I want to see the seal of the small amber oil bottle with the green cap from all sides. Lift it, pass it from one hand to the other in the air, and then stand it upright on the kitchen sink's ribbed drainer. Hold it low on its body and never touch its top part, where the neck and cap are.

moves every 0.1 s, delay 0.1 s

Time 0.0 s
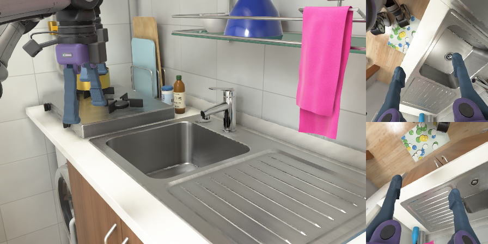C518 R451546411500600500519500598100e410503343 L434546497500600500519500598100e369503542

hold
L501501502501501500500
L502502505502503501500
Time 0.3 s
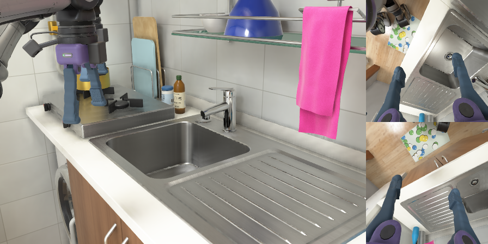C518 R451546411500600500519500598100e410503343 L434546497500600500520500598100e369503542

L504503510503505501500
L506505516505508502500
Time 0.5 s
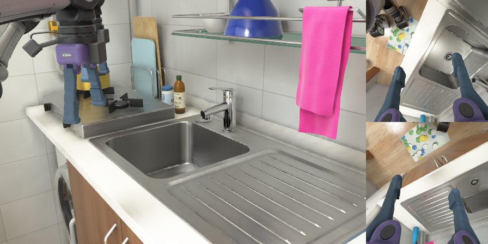C518 R451546411500600500519500598100e410503343 L435546499499600502523498597100e370503542

L508507522508512503500
L510509527509514503500
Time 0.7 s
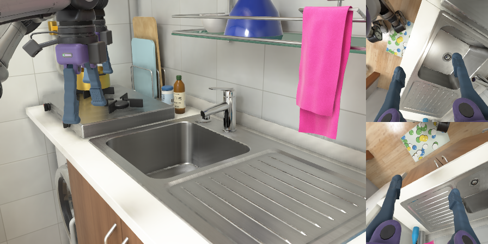C518 R451546411500600500519500598100e410503343 L436547503498600507530494595100e371504543

L511509529510515503500e503497498
L512509529510515503500e500488493
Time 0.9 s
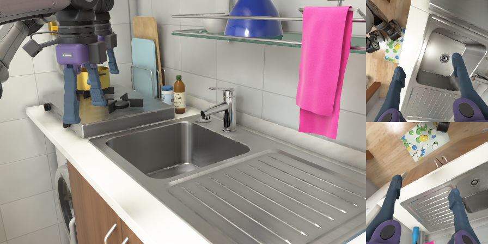C518 R451546411500600500519500598100e410503343 L439550509496599514541489591100e372505543

L512509528510515503500e502492495
L511508528510515502500
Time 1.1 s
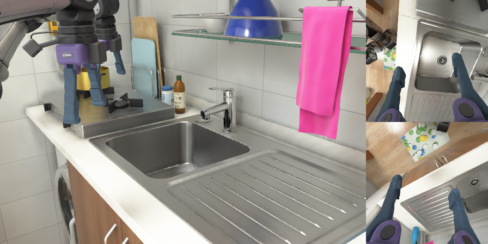C518 R451546411500600500519500598100e410503343 L441552516496598522551484584100e373502541

L512509529510515502500
L512509529510515503500
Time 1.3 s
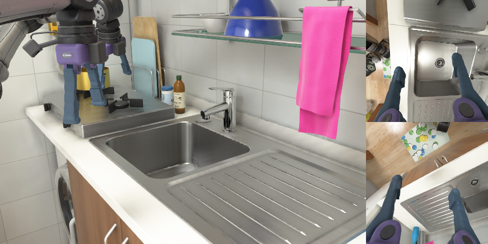C518 R451546411500600500519500598100e410503343 L444554522497596529561479576100e373503542

L512509528510515503500
L512509528510515503500
